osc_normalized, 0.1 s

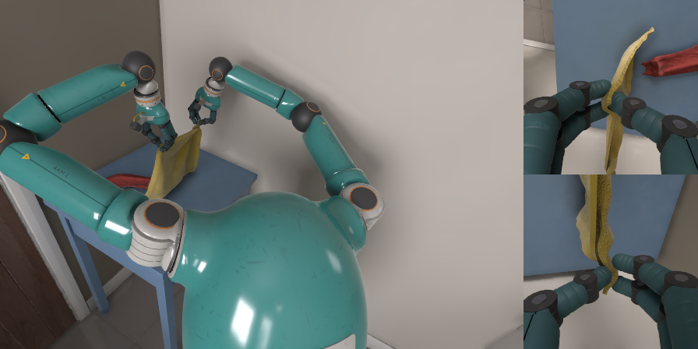R 623 92 1049, 33 22 -92, 50 78 37, 0, tips 0 -7 143, 12 9 146, -12 7 145. L 431 222 1070, 11 -16 -98, 59 81 -6, 0, tips 0 6 143, 12 -7 145, -12 -7 145. Base. Camera -285 204 1530, 73 -32 -60, -28 -95 16

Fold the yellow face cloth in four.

[-0.051, -0.075, -0.066, -0.071, 0.087, 0.001, 1.00, 0.000, 0.000, 0.000, 0.000, 0.000, 0.000, 0.000, 0.000, 0.000, -0.059, -0.080, -0.071, 0.001, 0.034, -0.007, 1.00, 0.000, 0.000, 0.000, 0.000, 0.000, 0.000, 0.000, 0.000, 0.000, 0.000, 0.000, 0.000]
